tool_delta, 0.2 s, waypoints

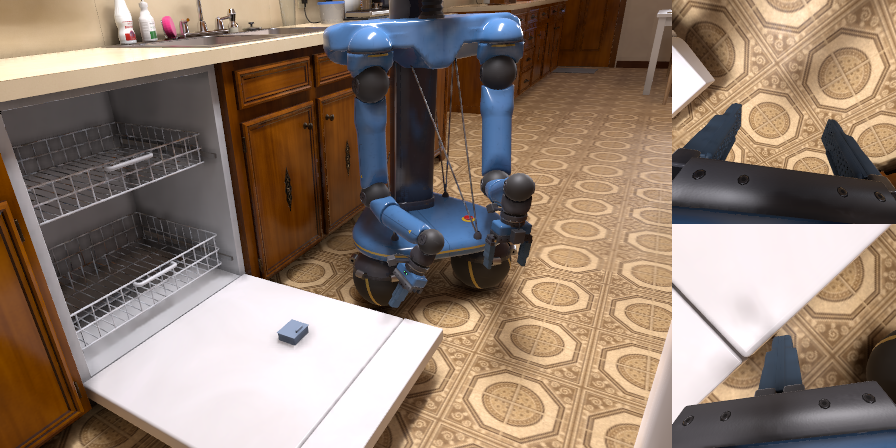R 136 841 1222, -47 88 -5, -40 -16 90, 0. L 441 693 1184, -8 100 -2, 98 8 19, 94. Camera 1024, -2 42 91, 100 5 0

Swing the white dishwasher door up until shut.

R457481518501507484501 L500499500499500500500
